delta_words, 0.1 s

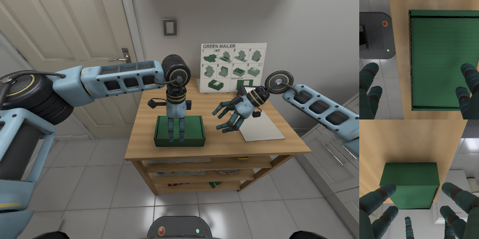R 167 372 335, -62 79 0, 0 0 -100, 60, tips 19 -38 131, 19 38 131, -19 38 131, -19 -39 132. L -12 367 306, 0 100 0, 0 0 100, 110, tips 19 64 132, 19 -62 132, -19 -62 132, -19 62 132. Base. Head 0 47. Camera 500, 0 73 68, 100 0 0

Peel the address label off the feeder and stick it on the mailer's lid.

R right 0 open 1t500500500i500500500m500500500r500500500 L right 0 open 2t500503500i500496500m500496500r500504500 B500500500 E501500
